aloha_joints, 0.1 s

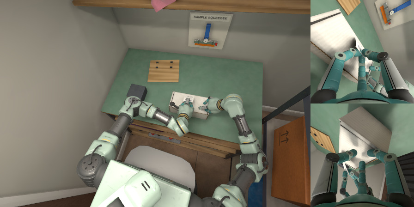R joints 47 31 -40 92 101 -101 -113, 562 -127 121, 16 51 -85, -98 -1 -20, 30, tips 0 -23 146, 19 11 147, -20 12 146. L joints 67 9 -99 108 48 -126 -35, 558 -23 153, 88 5 -47, 47 2 88, 0, tips 0 7 146, 6 -5 144, -6 -5 145. Torso joints 423. Base. Camera 136 -98 1040, 35 27 -89, 33 -93 -15
[1.167, 0.151, -1.724, 1.877, 0.842, -2.196, -0.612, 0.00, 0.000, 0.007, 0.146, 0.006, -0.005, 0.144, -0.006, -0.005, 0.145, 0.817, 0.538, -0.695, 1.601, 1.756, -1.756, -1.976, 0.21, 0.000, -0.023, 0.146, 0.019, 0.011, 0.147, -0.020, 0.012, 0.146, 0.423, 0.000, 0.000, 0.000]

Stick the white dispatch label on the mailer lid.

[1.162, 0.149, -1.732, 1.866, 0.837, -2.182, -0.616, 0.00, 0.000, -0.004, 0.141, -0.001, 0.000, 0.139, 0.004, 0.002, 0.139, 0.814, 0.539, -0.693, 1.601, 1.755, -1.754, -1.980, 0.23, 0.000, -0.023, 0.146, 0.023, 0.014, 0.148, -0.020, 0.012, 0.146, 0.423, 0.000, 0.000, 0.001]
